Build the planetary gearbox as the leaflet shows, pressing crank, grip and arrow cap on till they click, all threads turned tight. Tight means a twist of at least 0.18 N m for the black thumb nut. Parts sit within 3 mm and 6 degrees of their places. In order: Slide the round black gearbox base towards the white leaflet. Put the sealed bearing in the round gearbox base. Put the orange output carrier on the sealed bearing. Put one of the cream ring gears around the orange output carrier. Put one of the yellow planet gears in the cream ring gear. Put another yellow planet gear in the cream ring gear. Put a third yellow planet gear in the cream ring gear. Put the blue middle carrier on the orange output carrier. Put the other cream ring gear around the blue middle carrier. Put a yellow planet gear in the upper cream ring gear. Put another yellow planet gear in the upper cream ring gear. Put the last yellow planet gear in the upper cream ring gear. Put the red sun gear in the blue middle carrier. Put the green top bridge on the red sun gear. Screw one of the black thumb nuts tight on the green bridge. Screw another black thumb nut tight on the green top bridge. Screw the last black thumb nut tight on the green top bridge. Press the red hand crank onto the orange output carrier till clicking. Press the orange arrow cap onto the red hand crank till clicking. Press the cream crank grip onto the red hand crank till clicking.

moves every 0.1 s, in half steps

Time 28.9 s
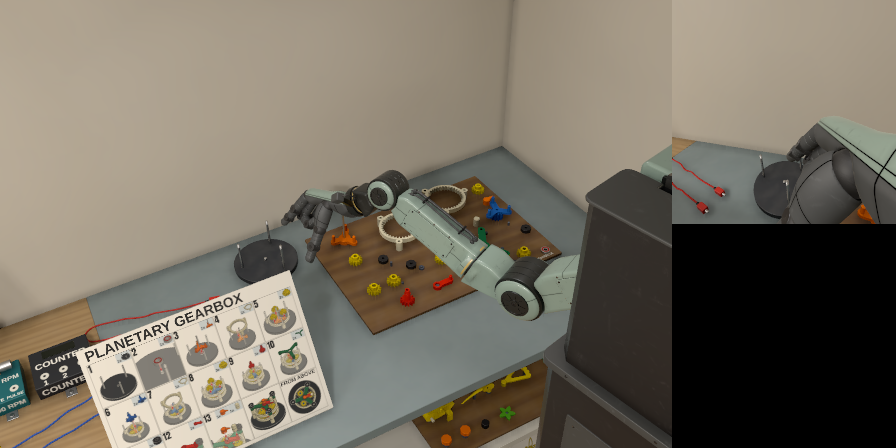C540 R456771576440576478456491589080t520487647i520620650m508553590r487548580e571758511

R493500492 B504500500
R495500496 B503500500
R496498498 B503500500
R496500498 B503500500
hold
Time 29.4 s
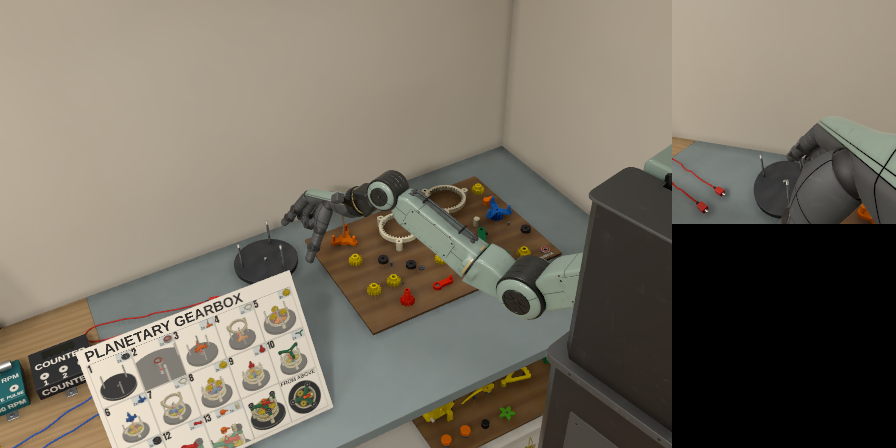C540 R457771576440577478456491589080t520487647i520620650m508553590r487548580e572757511

R499500498 B501500500
hold
R495498496
R495498496 B500500501
R495500496 B500500502
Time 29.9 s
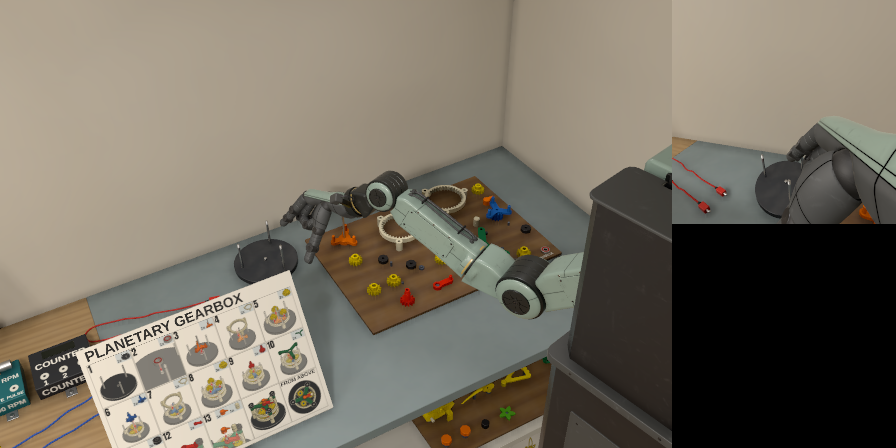C540 R456771575440577478456491589080t520487647i520620650m508553590r487548580e571757511

R497500499 B500500503
R501498502 B500500504
R505498504 B500500504
R506500506500502500500 B500500505
R508500509 B500500506
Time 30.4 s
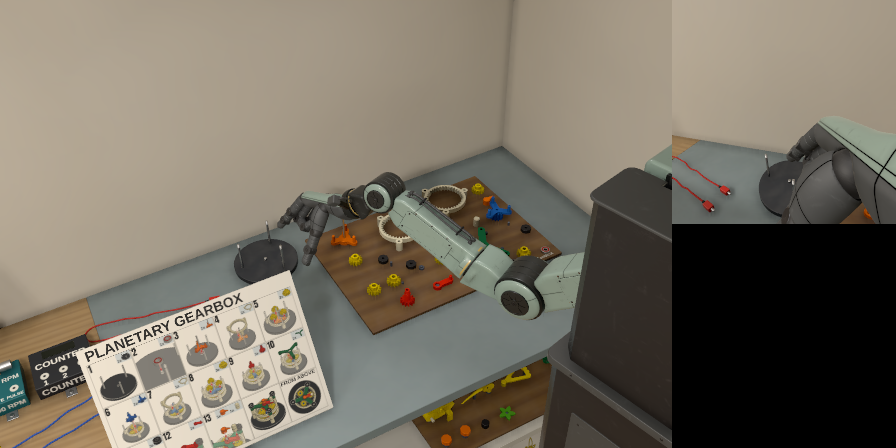C540 R454771573440577477455491589080t520487647i520620650m508553590r487548580e571757511

R508500509500502500500 B500500507
R509500511 B500500507
R512500514500504500500 B500500508
R513498516 B500500509
R513500516500502500500 B500500509
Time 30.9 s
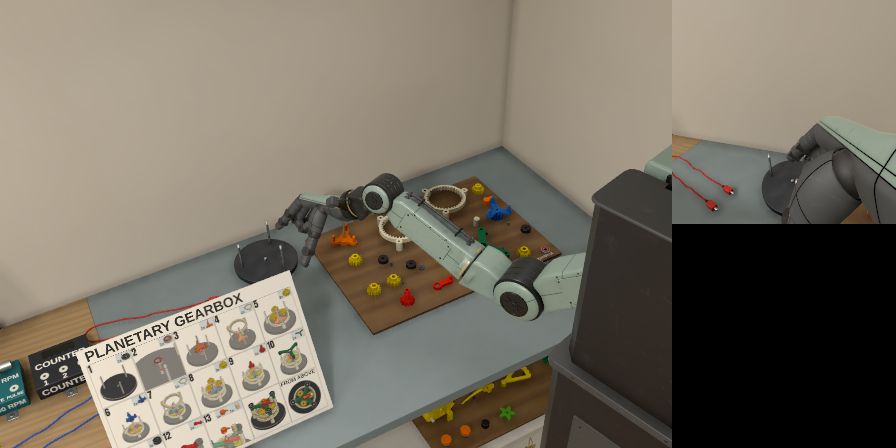C540 R453771572440576477455491589080t520487647i520620650m508553590r487548580e570758510

R514500518500504500500 B500500510
R517500520500504500500 B500500511
R517500520500504500500 B500500512
R518500522500504500500 B500500512
R520500523500504500500 B500500513
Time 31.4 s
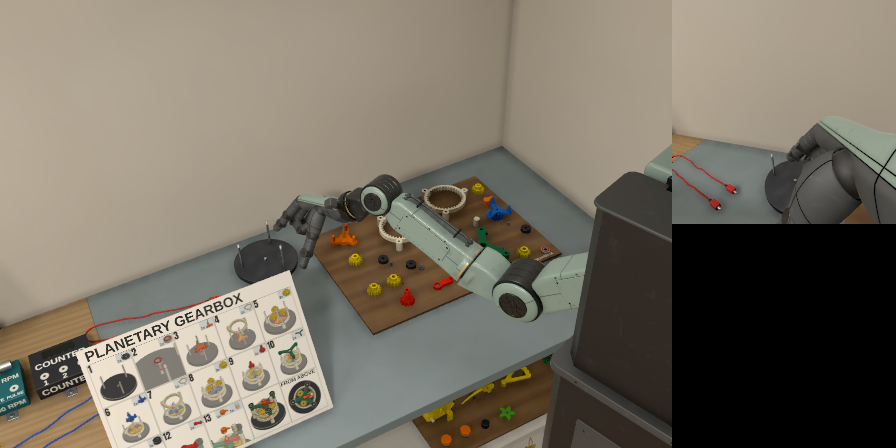C540 R452771571440576476454491588080t520487647i520620650m508553590r487548580e570758510

R521500525500504500500 B500500514
R522500527500506500500 B500500515
R522500530500506500500 B500500515
R524500531500506500500 B500500515
R527500532500506500500 B500500516
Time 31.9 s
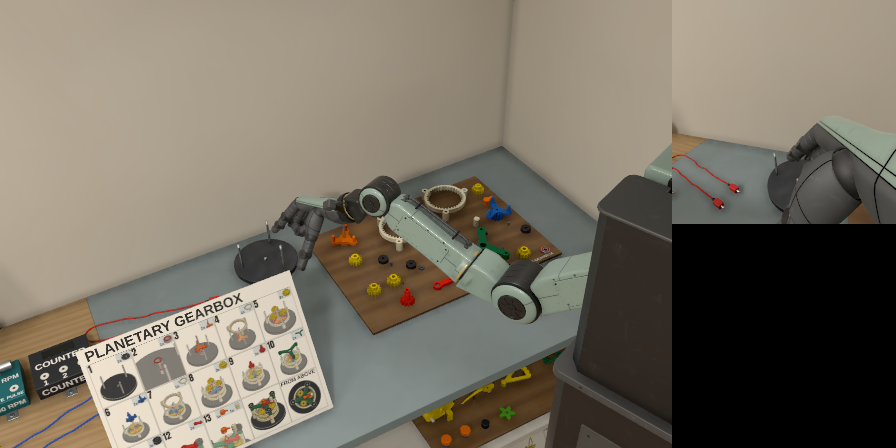C540 R452771570440576476454492588080t520487647i520620650m508553590r487548580e569759510

R527500534500506500500 B500500517
R527498535500506500500 B500500518
R526498535500506500500 B500500518
R528498537502506499500 B500500518
R530500538502506499500 B500500519
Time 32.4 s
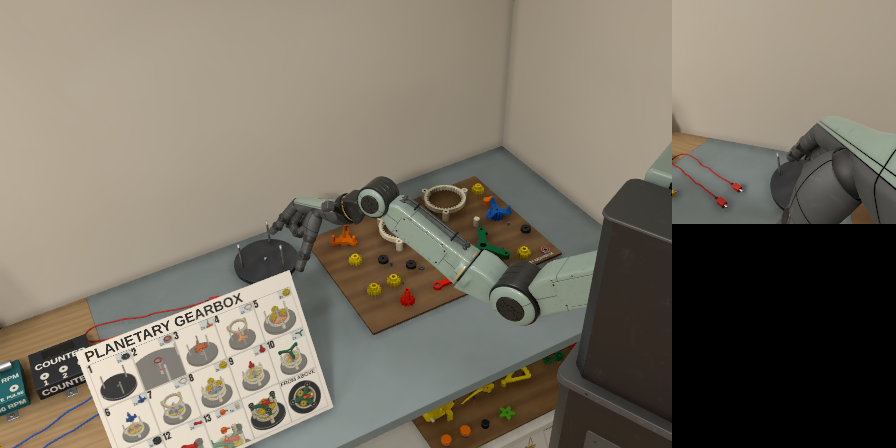C540 R451771569440576476453491588080t520487647i520620650m508553590r487548580e568760510

R532500540500508500500 B500500520
R532500540500508500500 B500500520
R533500542500508500500 B500500520
R533500543500508500500 B500500521
R534500543500508500500 B500500522
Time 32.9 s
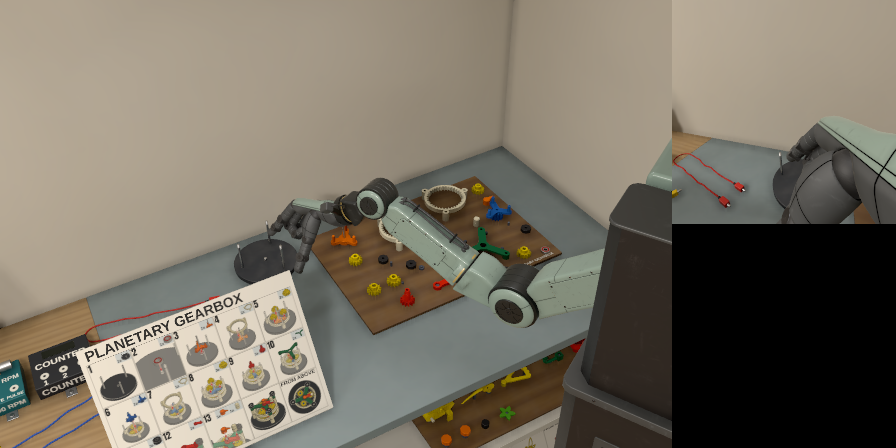C540 R450771567440576475452491587080t520487647i520620650m508553590r487548580e568761510

R534500545500508500500 B500500522
R535500547500508500500 B500500522
R537498548500508500500 B500500522
R538498548500508500500 B500500523
R537500548500508500500 B500500523
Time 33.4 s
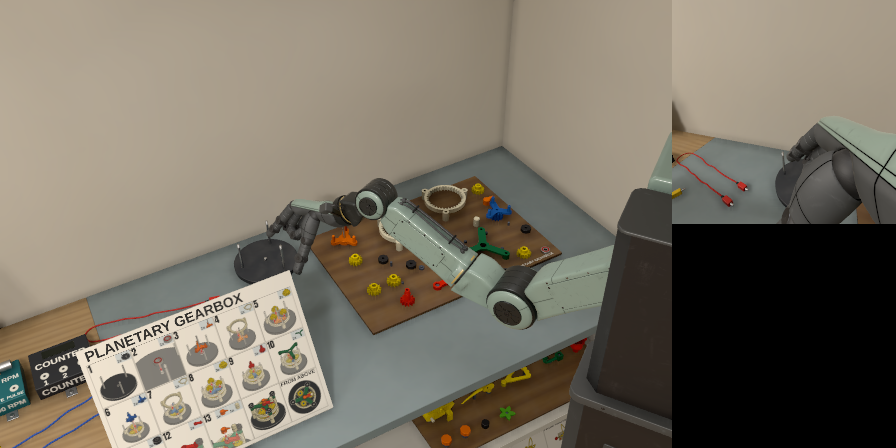C540 R449771566440576474451491587080t520487647i520620650m508553590r487548580e567763510

R536502549500510500500 B500500523
R537500549500510500500 B500500524
R538500550500508500500 B500500524
R539500550500508500500 B500500524
R540500553500510498500 B500500524
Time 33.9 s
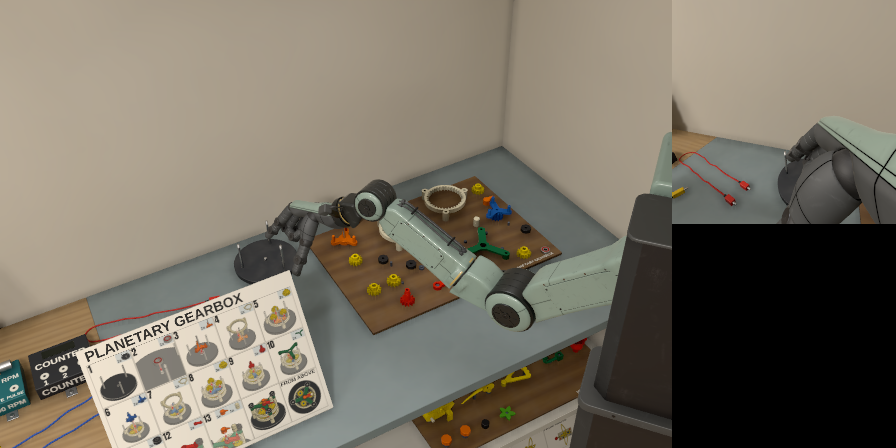C540 R449771565441576474451492587080t520487647i520620650m508553590r487548580e566764510

R539498552500510498500 B500500525
R538498552502510500500 B500500525
R539500553502510500500 B500500525
R540500554500510500500 B500500524
R541500555500510500500 B500500525
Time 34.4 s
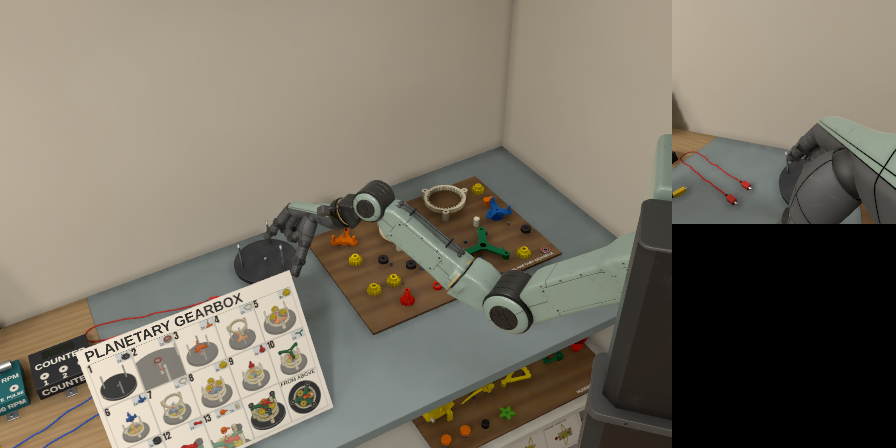C540 R448771565441576474451491587080t520487647i520620650m508553590r487548580e565765510

R540500555500510500500 B500500525
R539500554500510500500 B500500525
R540500553500508500500 B500500525
R541500554500508500500 B500500525
R540500555500510500500 B500500524
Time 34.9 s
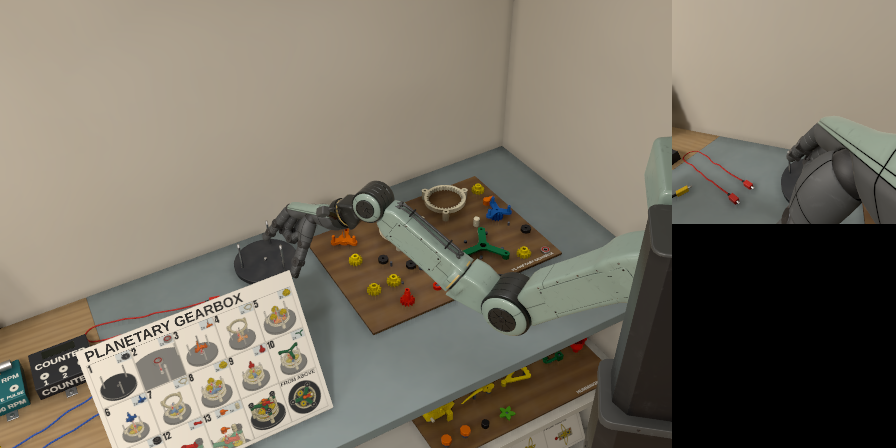C540 R447771564441576473450491586080t520487647i520620650m508553590r487548580e564766509

R541500556500510500500 B500500524
R540500555500510500500 B500500525
R540498553500510500500 B500500525
R539500552500510498500 B500500524
R540500553500510498500 B500500524
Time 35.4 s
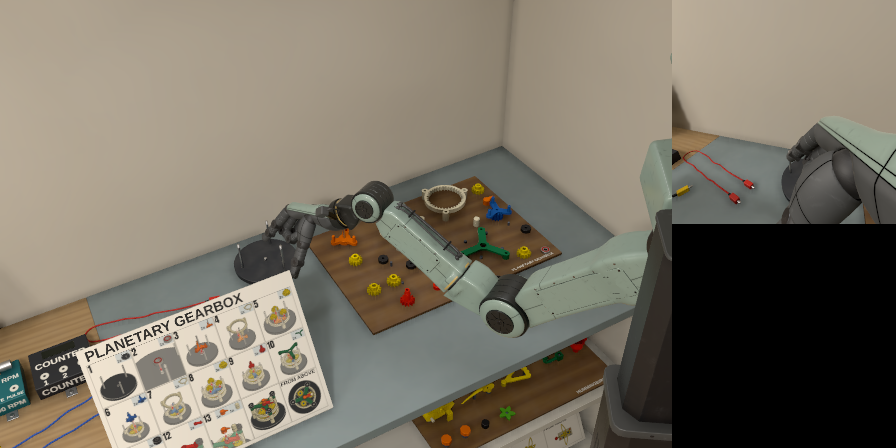C540 R447771563441576473450492586080t520487647i520620650m508553590r487548580e564768509

R539500554500510500500 B500500524
R538500553500508500500 B500500524
R539500554502508501500 B500500523
R539500553502510501500 B500500523
R537500551500510500500 B500500522
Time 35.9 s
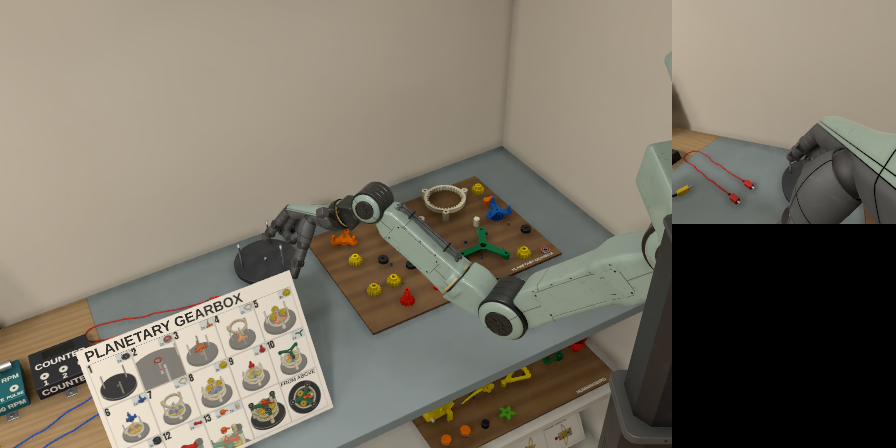C540 R447771563441576474450491586080t520487647i520620650m508553590r487548580e563769509

R536498550500510500500 B500500522
R536500549500508500500 B500500522
R535500549500508500500 B500500522
R535500548500508500500 B500500521
R535500547500508500500 B500500521
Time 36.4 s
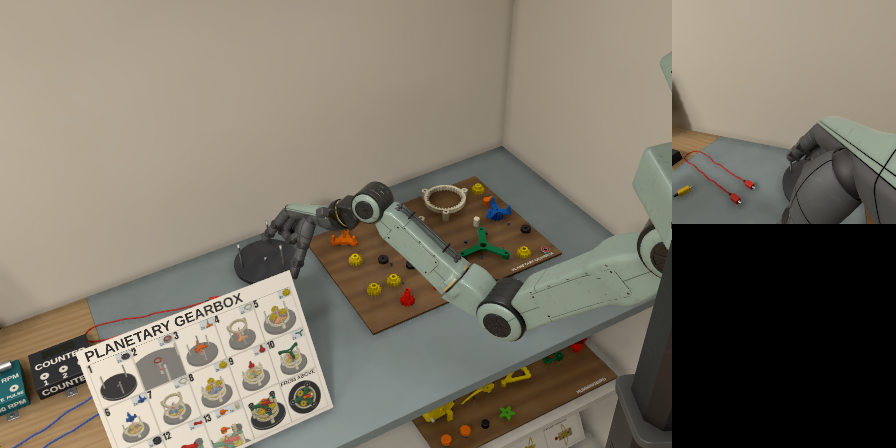C540 R447771563441576473450491586080t520487647i520620650m508553590r487548580e562770509

R534500547500508500500 B500500520
R534500546501510498500 B500500520
R534500546501510498500 B500500519
R530500543500508500500 B500500519
R530500542500506500500 B500500518
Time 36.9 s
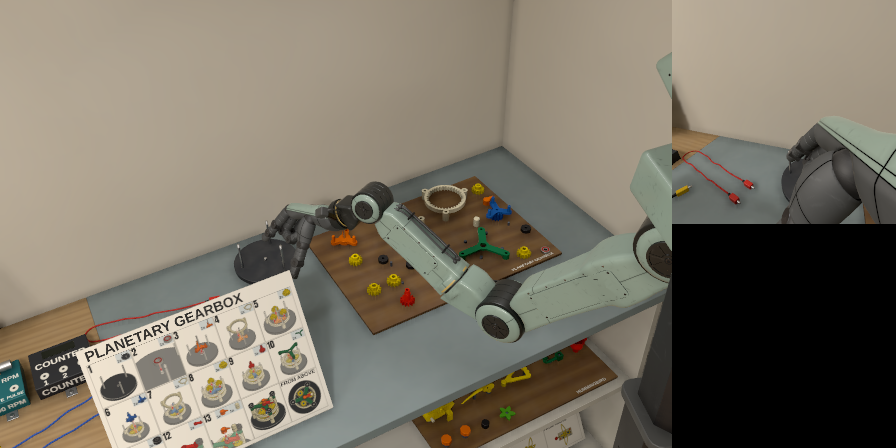C540 R447771563441576474450491586080t520487647i520620650m508553590r487548580e562770509

R531498541500506500500 B500500518
R530498541500508500500 B500500517
R529500539500508500500 B500500517
R527500538500506500500 B500500516
R527500537500506500500 B500500515
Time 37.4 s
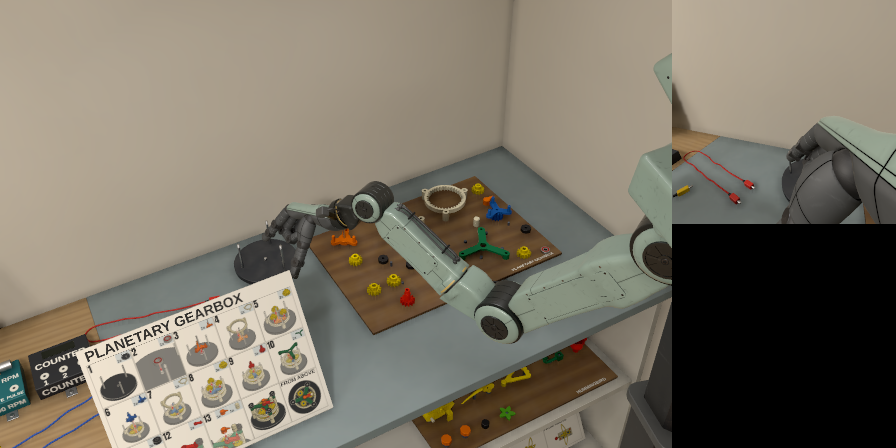C540 R447771563441576473450491586080t520487647i520620650m508553590r487548580e561771509

R527500537500506500500 B500500515
R526500535500506500500 B500500514
R522500533500506500500 B500500513
R522500531500506500500 B500500513
R522500529500506500500 B500500512
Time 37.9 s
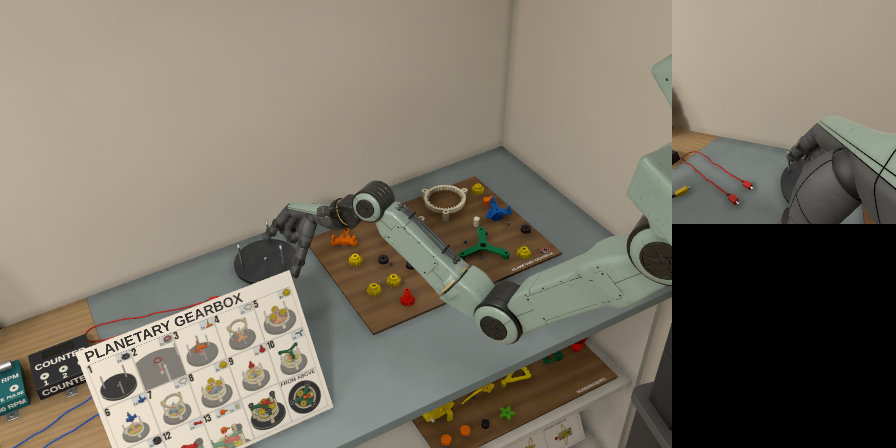C540 R448771564441576474450491586080t520487647i520620650m508553590r487548580e561771509

R521500529501506498500 B500500511
R519500528501504498500 B500500511
R517498524500504500500 B500500510
R518500523500504500500 B500500509
R518500523500504500500 B500500508
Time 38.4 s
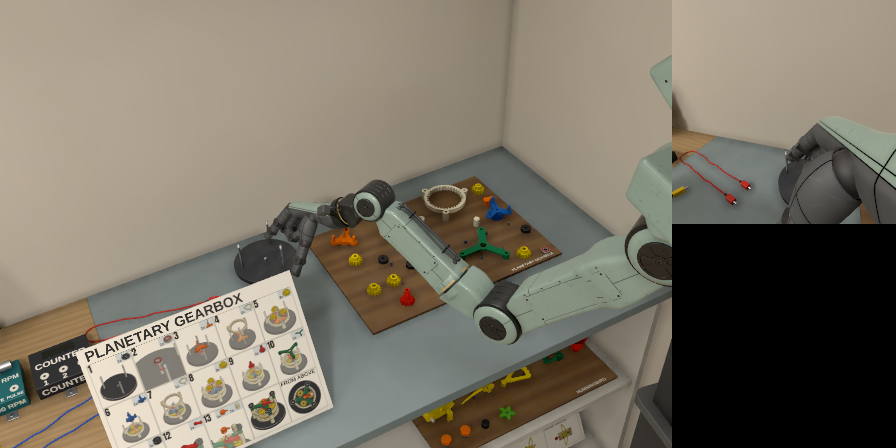C540 R448771565441576474451491587080t520487647i520620650m508553590r487548580e561772509

R514500521500504500500 B500500508
R514500518500504500500 B500500507
R512500517 B500500506
R511500516500502500500 B500500505
R510500513500502500500 B500500505
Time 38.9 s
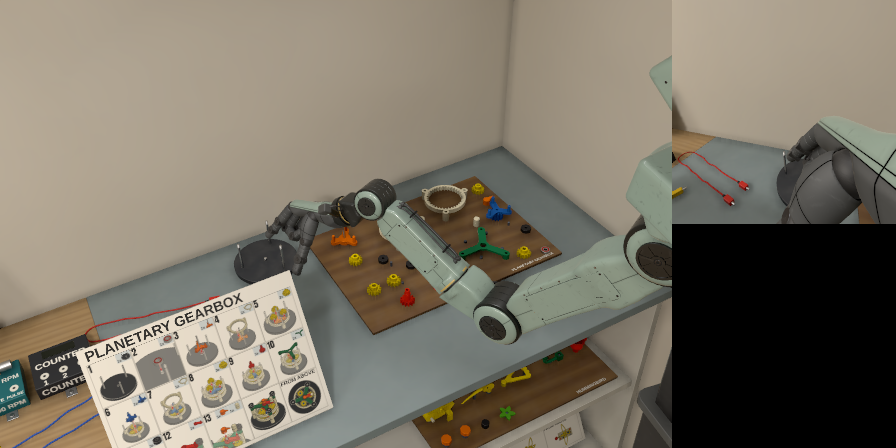C540 R449771566441576474451491587080t520487647i520620650m508553590r487548580e561772509

R509500512500502500500 B500500504
R507500511500502500500 B500500503
R508500509500502500500
R507500508500502500500 B500500501
R505500507
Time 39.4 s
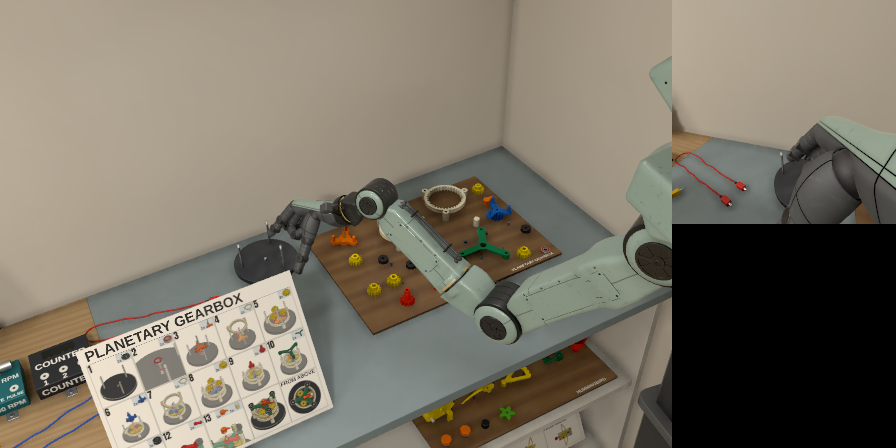C540 R450771567441576475452491587080t520487647i520620650m508553590r487548580e561772509

hold
R502500504
hold
hold
hold
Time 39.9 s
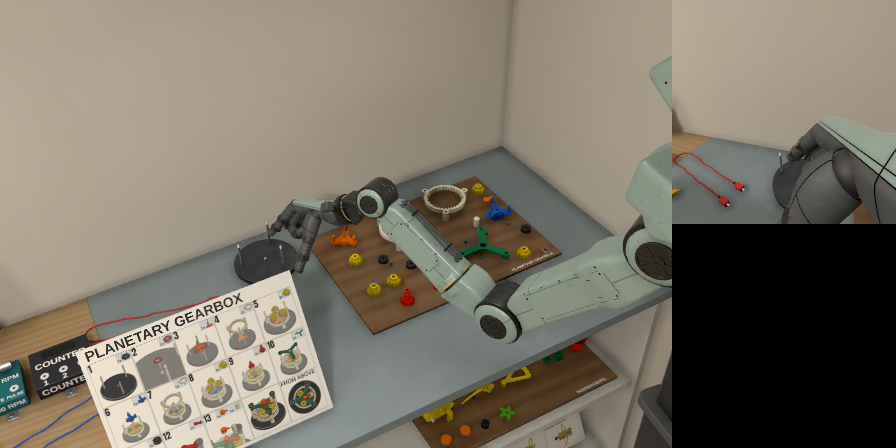C540 R450771568441576475452491587080t520487647i520620650m508553590r487548580e561772509

R492514522498502499500t500503501i500499500
R484528546494504498500t500506501i500495500
R478534559493504497500t500509501i500493500
R477536564493504497500t500510500i500496498
R481540556493506497500t500510500i500497498
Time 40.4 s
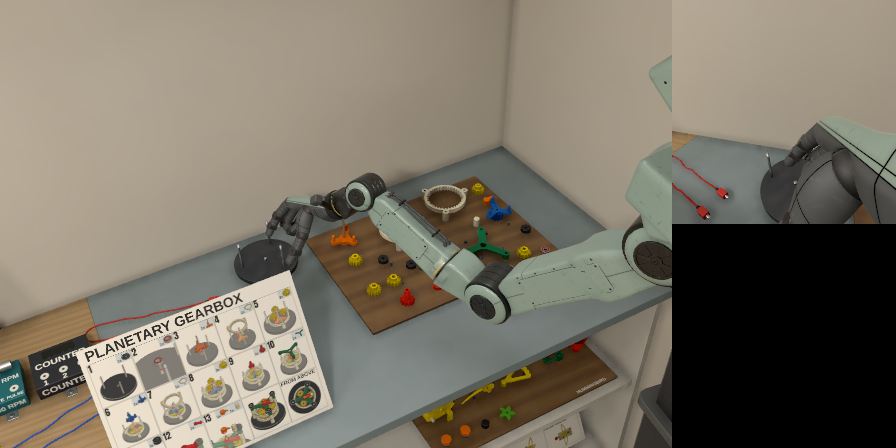C540 R445780581442576472454498589063t520499649i520609650m508553590r487548580e557765516

R483542543t500510500i500496499
R492544527498504499500t500510500i500493500
R500546510t500511500i500491500
R502548501t500511500i500490500
R500548500t500510500i500489500
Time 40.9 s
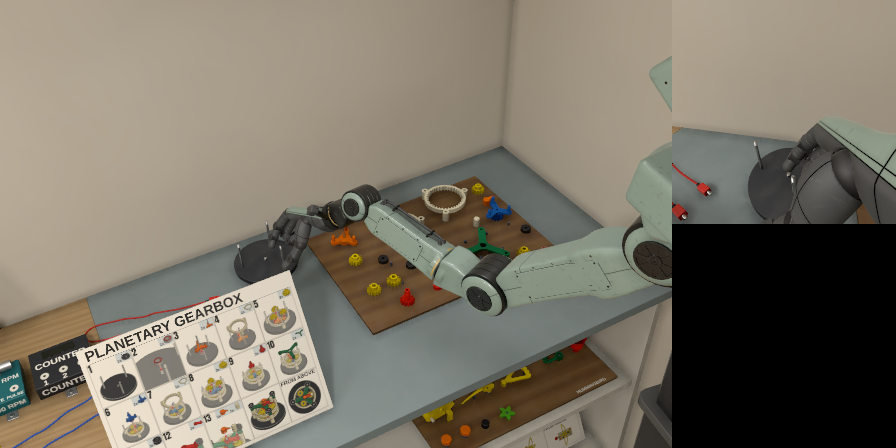C540 R443792586442576471456500590041t520515649i520597650m508553590r487548580e556762519

R498544499t500510500i500489500
R500542500t500509500i500489500
R500536500t499509500i500490500
R502528501t500509500i501489500
R501514498t500510500i501489500
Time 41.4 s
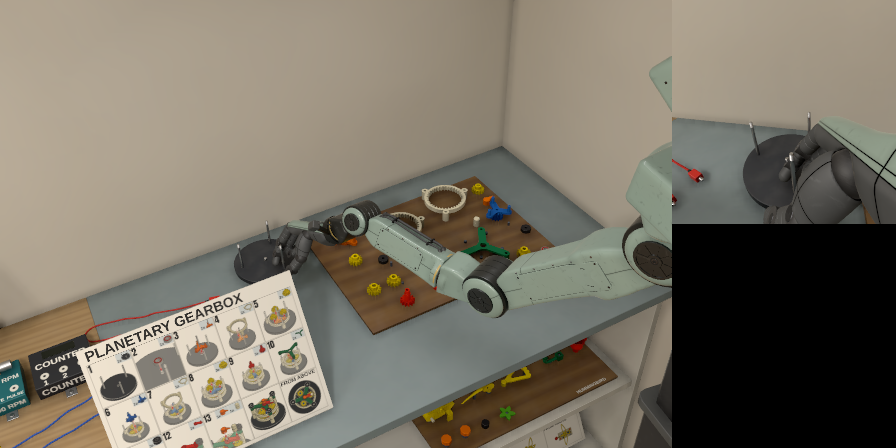C540 R443802586442577472456500590018t519530649i520580650m508553590r487548580e557763519

R501504498t500510500i500494500
R500500500t500504500i500496500
Rt500504500i500499500
Rt501504499i501494499m500500499r500500499
Rt502517495i503482494m500500497r500500497
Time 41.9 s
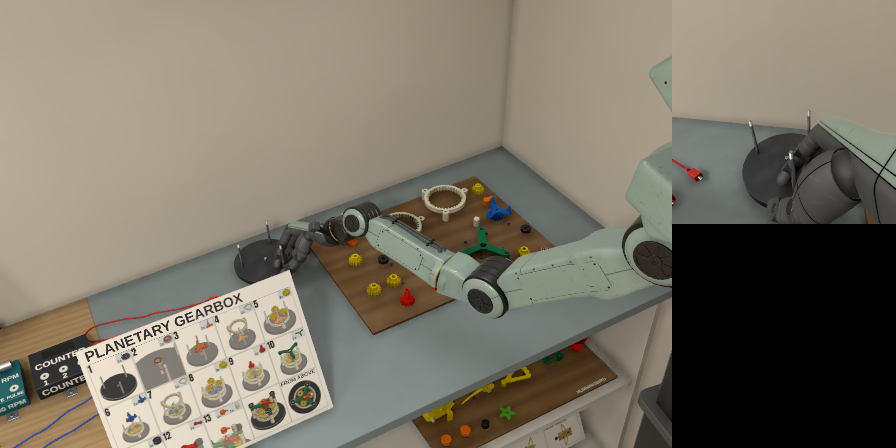C540 R443802586442576472456500590005t520539648i521574650m508553589r487548579e557763518

Rt503527489i505471488m500499496r500500496
Rt502523490i505473488m500500496r500500496
Rt501513494i504478491m500500496r500500496
Rt500505498i502486495m500500496r500500497
Rt499498500i501493498m500500496r500500497
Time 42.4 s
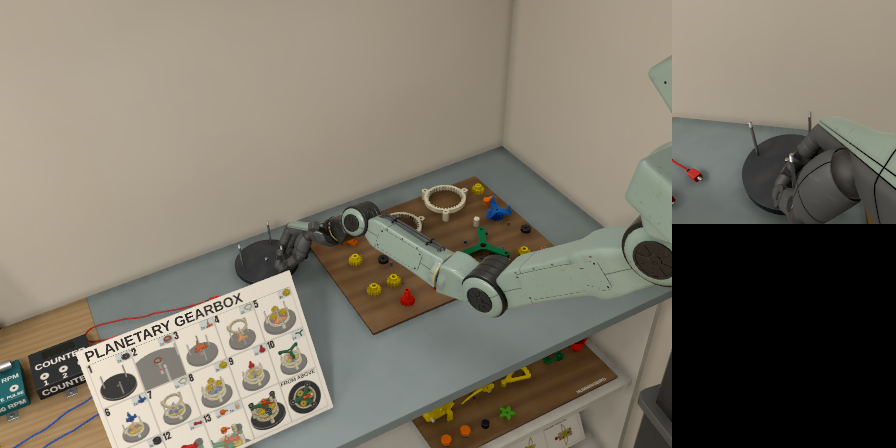C540 R443803586442577471456500590000t521552644i522566648m508552583r487549573e556763519

Rt498485504i498510503m500500503r500500506
Ri498512504m500500504
R504498495t499490503i498512503
R510498488i500503501m500500503
R517500478i500499500
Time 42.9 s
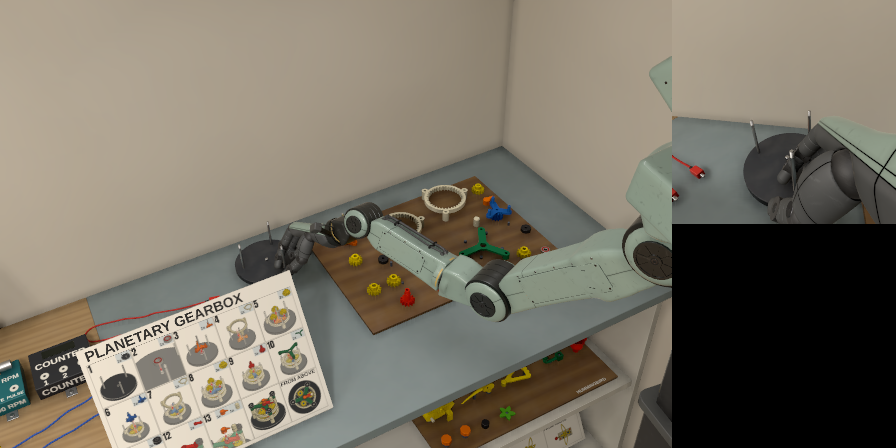C540 R445802584442576472456500590010t519538648i520581652m508552587r487549579e558765517

R522500472i500496499m500500503
R525502466t500501501i501489498
R528504461i501482497
R532502457i502477496
R533502449500500500500i502474495
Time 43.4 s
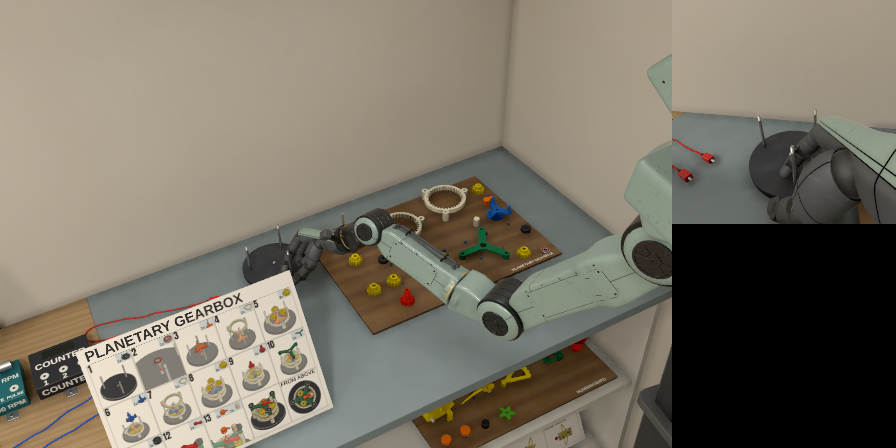C540 R450802576442577472456500590013t519539649i520588652m508552589r487549579e563772511

R531504443i503473494
R530504440i503473494
R531502435i504473493
R531502435i504476494
R530502440i503481495
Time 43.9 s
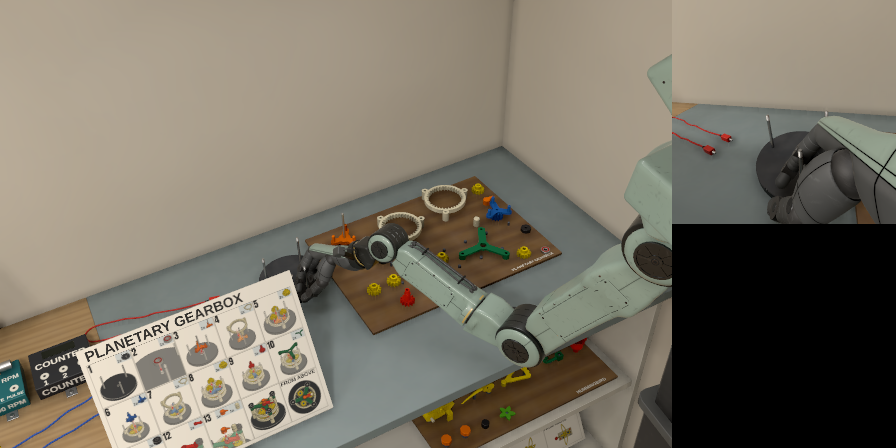C540 R457802562443577472456500590003t519539649i523569648m508552589r487549579e571781501

R530500440i502485496
R529500438i501487496
R527502437i501489497
R527502437i500490497m499500501
R527500440i500491498
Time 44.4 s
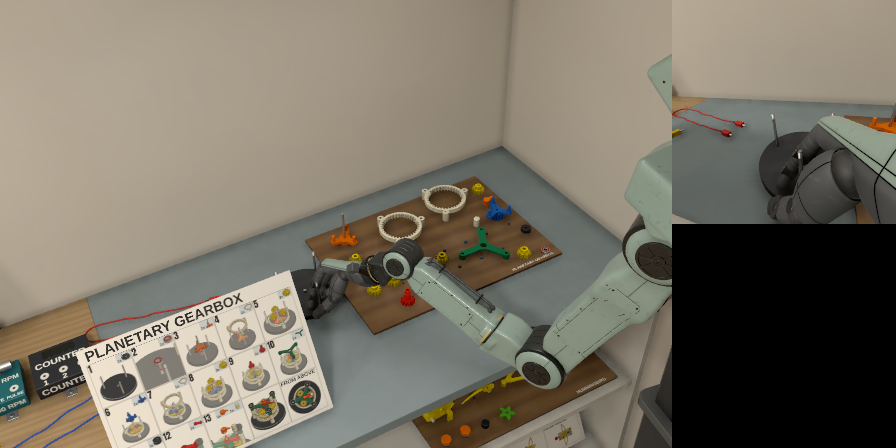C540 R464802549443577471456501590003t519539649i522568649m508552589r487549579e579787492

R525500446i501491498
R516502461i501491498
Ri501491497
Rm500501502
Ri500492498m500501502
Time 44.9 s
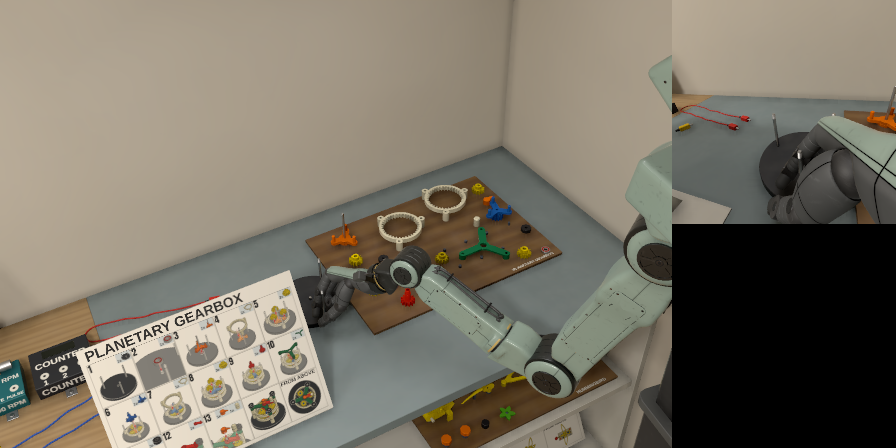C540 R467802544443577471456501590003t519539649i522569649m508552589r487549579e583789488

Ri500494498
Ri500494498
Ri500495498
hold
Ri499497500
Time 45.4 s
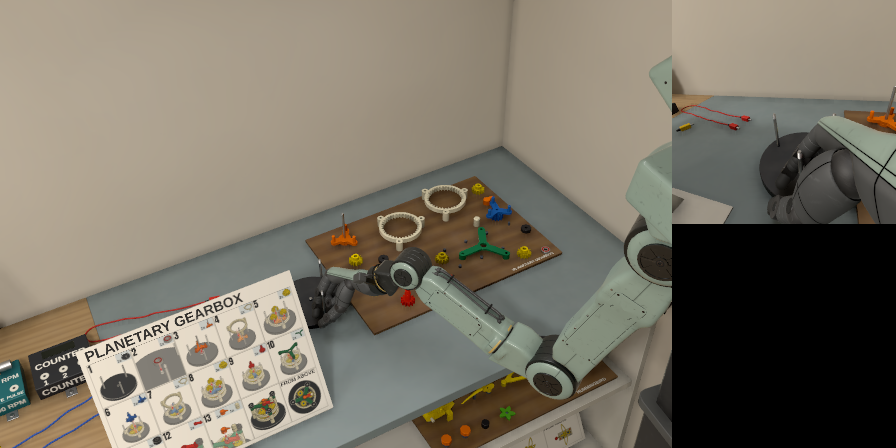C540 R467802543442577471456500590003t519539649i522569649m508552589r487549579e584789488

Ri499498500
Ri499499500
hold
R503500487i499499499m500500502
R505500471i499499499
R508502458i499498499
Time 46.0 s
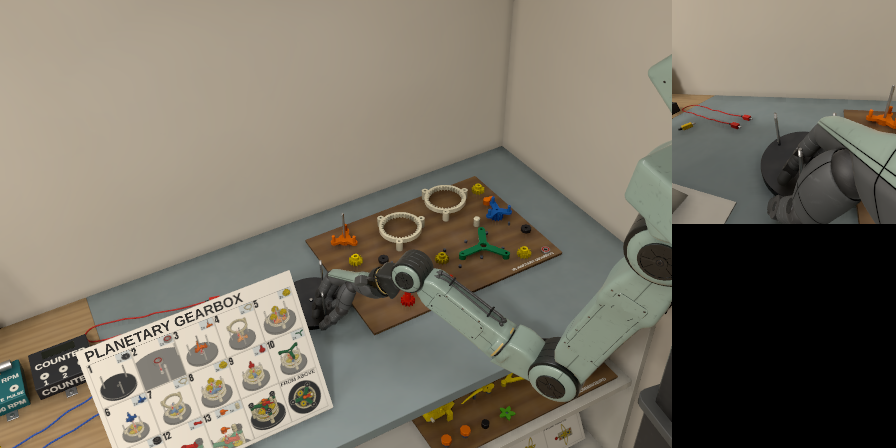C540 R468802541442577472456500590008t519539649i520578651m508553591r487549579e585790487

R509502451
R512502446i500490499m500500499
R515502446502498501500i501487498m500500499
R517504447502496501500i501485498
R520504447500496500500i502482497m500499499
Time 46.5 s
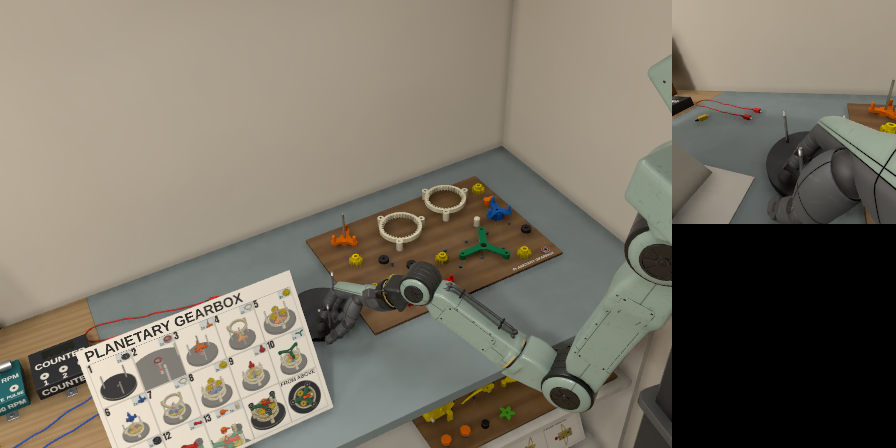C540 R471802530443577470454501589009t519539649i520580651m508553590r487549579e590792481

R521502448502496501500i502484497
R522504446502496501500i502482496
R523502452i502485496m499500500
R524502450502496501500
R524502448i502485496
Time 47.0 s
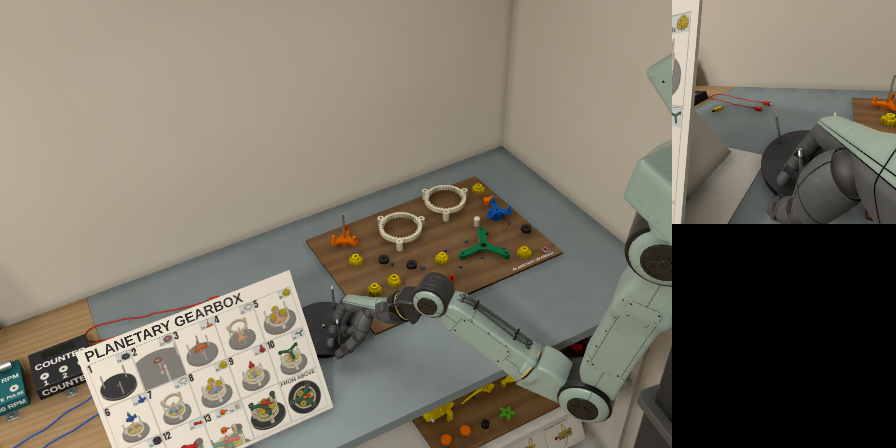C540 R476802519444576468451501587006t519539649i521574650m508552589r487549579e597794477

R525502446502498501500
R526502449502498501500m500501501
R523502452502496501500
R523502452502496501500i501489497m500501502
R526502449502496501500
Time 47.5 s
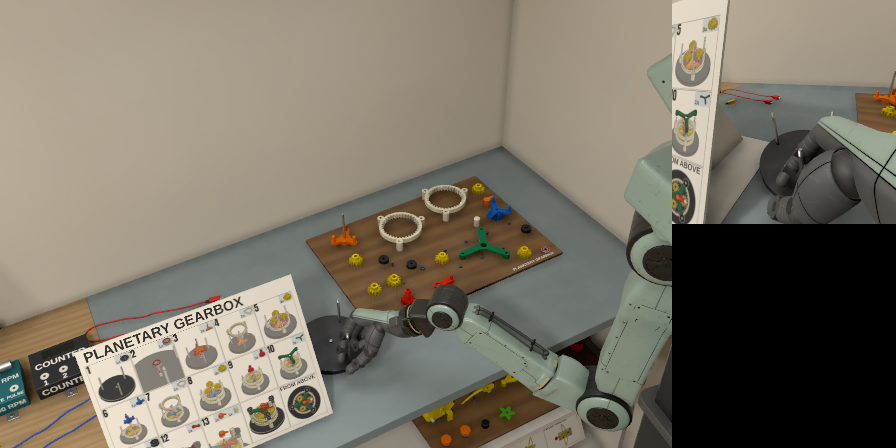C540 R482802508445577466448501585005t519539649i521573650m508552589r487549579e604795472

R529502451502492501500
R532502457502486501500
R538502462502478501500
R543502465500470500500m500500502
R546504465500468500500
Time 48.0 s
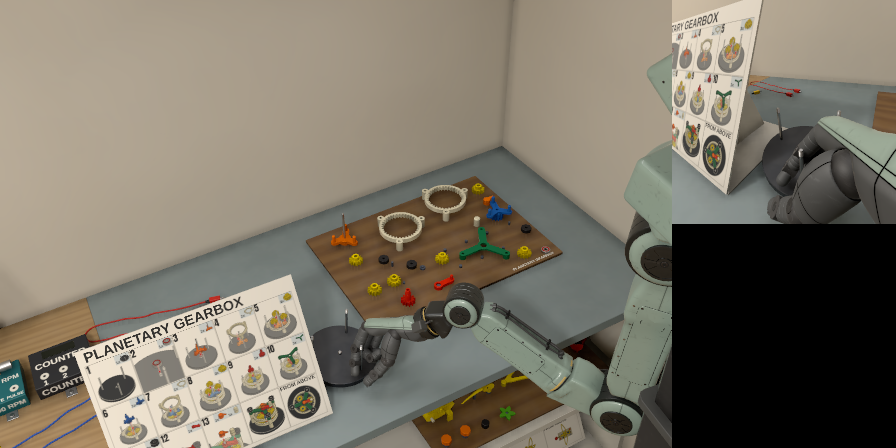C540 R491802500454577455431501572005t519539649i521573650m508552590r487549579e610795470

R548504469502468501500i501486497
R546502475500470503500i501487497
R549502478500476503500m499500500
R549502483502480501500
R552502486502482501500
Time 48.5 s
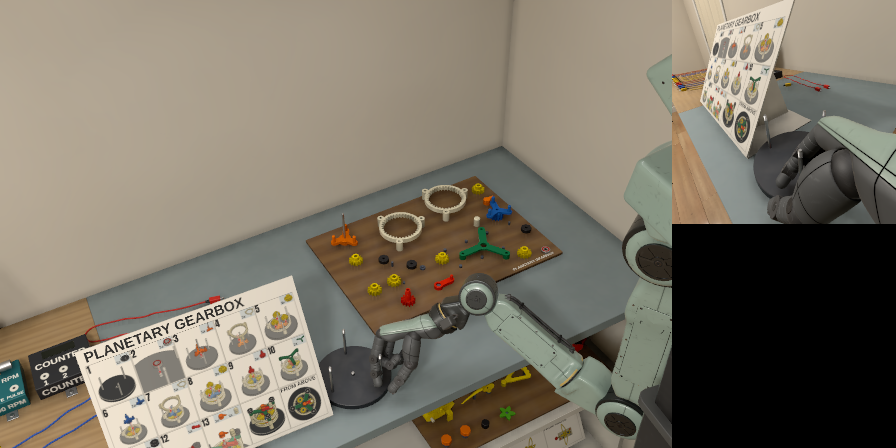C540 R502803495467577446415501553004t519539649i521570650m507552590r487549579e613795468

R552500490500482503500
R549500493499482502500i500491497
R549500493499484502500
R549500493499484502500
R539500496499490502500i500490498m500500499
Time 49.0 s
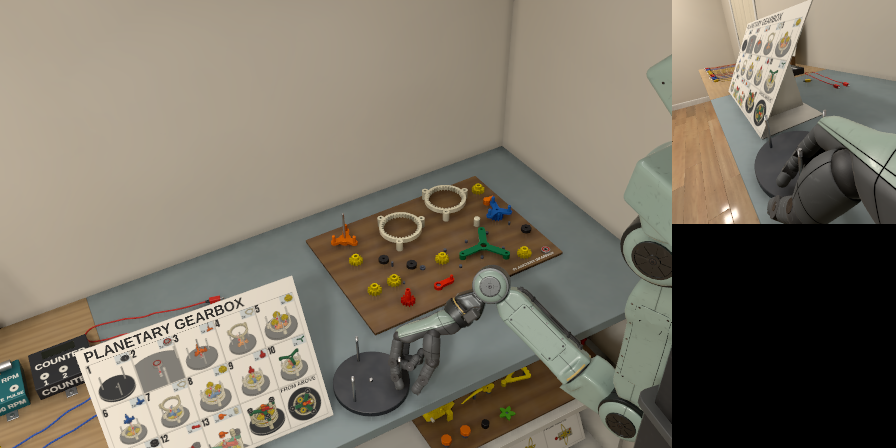C540 R513802493477577440407501537005t519539649i521573650m507553590r487549579e614795466

hold
R512502497500500503500
hold
Ri500491497
R506500499
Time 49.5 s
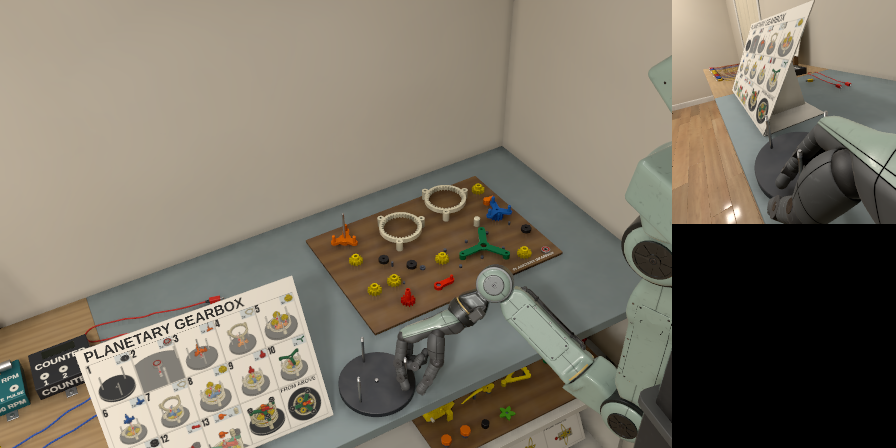C540 R514803493477577440407501536003t519539649i522569649m508552589r487549579e615795466

Ri500494498m500500501
hold
Ri499497499
Ri499498500m501500501
Rt500501500
R502500504t500497500i498502500m500501501
